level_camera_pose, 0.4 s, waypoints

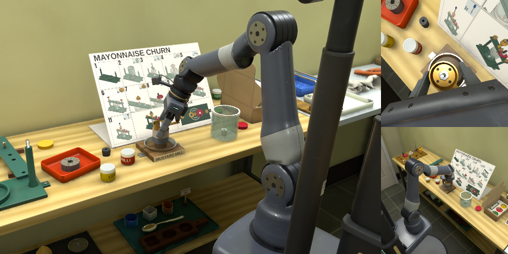R -72 546 1170, -43 90 -4, -9 0 100, 66. Camera 625, 2 42 91, 100 -5 0
R482637542457590496491500600066

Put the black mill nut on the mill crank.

R482635542457590495491501600074
